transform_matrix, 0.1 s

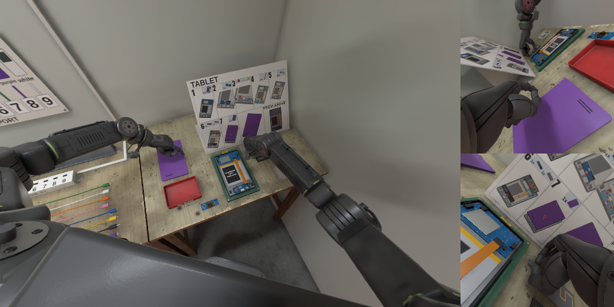R 594 44 5, 4 3 -100, 81 58 5, 0, tips 15 30 90, 15 48 92, 6 38 52, -8 35 48, -18 35 43. L 475 351 41, -2 -2 -100, -56 83 0, 0, tips 27 -65 80, 24 -92 102, 4 -34 54, -8 -32 50, -19 -31 46. Base. Head 13 54. Camera 125 18 641, 56 13 -82, 22 -97 0
right matrix: -0.583 0.811 0.041 0.594 0.812 0.583 0.031 0.044 0.001 0.051 -0.999 0.005; gripper: 0.000; thumb: 0.015 0.030 0.090; index: 0.015 0.048 0.092; middle: 0.006 0.038 0.052; ring: -0.008 0.035 0.048; little: -0.018 0.035 0.043
left matrix: -0.828 -0.560 -0.023 0.475 -0.560 0.828 -0.017 0.351 0.028 -0.002 -1.000 0.041; gripper: 0.000; thumb: 0.027 -0.065 0.080; index: 0.024 -0.092 0.102; middle: 0.004 -0.034 0.054; ring: -0.008 -0.032 0.050; little: -0.019 -0.031 0.046
base: 0.000 0.000 0.000
head: 0.225 0.950

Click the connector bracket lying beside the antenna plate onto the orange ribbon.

right matrix: -0.583 0.811 0.041 0.593 0.812 0.583 0.030 0.045 0.001 0.051 -0.999 0.012; gripper: 0.001; thumb: 0.016 0.036 0.087; index: 0.016 0.042 0.089; ring: -0.008 0.035 0.047
left matrix: -0.828 -0.560 -0.023 0.475 -0.560 0.829 -0.017 0.351 0.029 -0.002 -1.000 0.040; middle: 0.004 -0.034 0.053; ring: -0.008 -0.031 0.050; little: -0.018 -0.031 0.046
